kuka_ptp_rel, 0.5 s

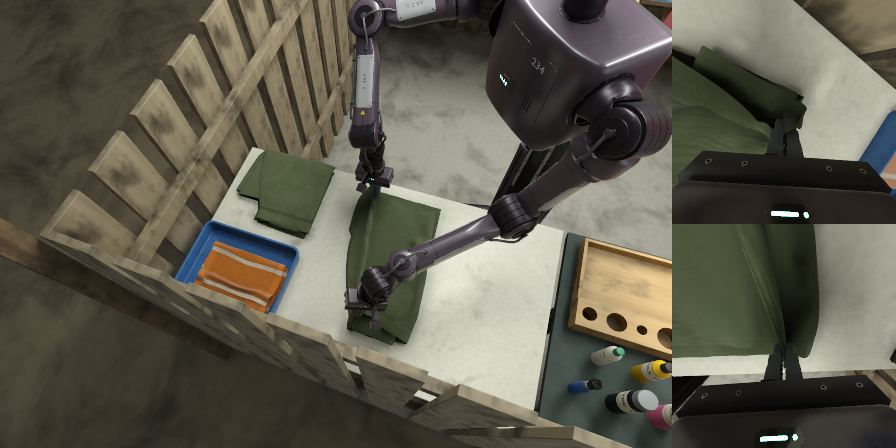R joints 75 31 -121 89 -50 -10 99, 406 -151 38, -4 4 -100, 74 -67 -5, 4. L joints 22 -5 1 59 10 -64 60, 617 200 36, 29 -1 -96, 90 -35 28, 2. Torso joints 880. Base. Camera 685 505 1211, -9 -45 -89, -93 36 -9

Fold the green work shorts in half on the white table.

R: PTP_REL {A1 -0.40, A2 -0.26, A3 -0.13, A4 -0.88, A5 0.43, A6 0.20, A7 -0.47}
R: GRIP(6.2)
L: PTP_REL {A1 1.27, A2 0.07, A3 -0.17, A4 -2.06, A5 0.34, A6 -0.14, A7 0.32}
L: GRIP(0.0)
